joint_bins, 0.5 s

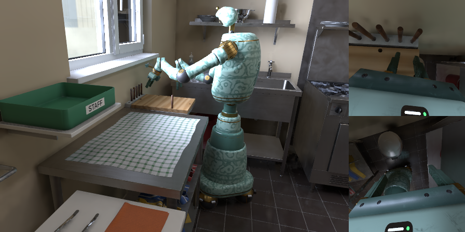R joints 29 -14 14 95 94 155 97, 466 -242 900, 0 0 -100, 0 -100 0, 110. L joints 59 21 -55 82 62 -93 65, 620 121 979, 51 -9 -86, -16 -99 1, 36. Torso joints 395. Base. Camera -38 1885 1413, 23 -91 -34, -97 -26 3

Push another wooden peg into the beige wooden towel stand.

128 128 128 128 128 128 128 255 131 109 124 97 102 156 121 83 128 128 128 128
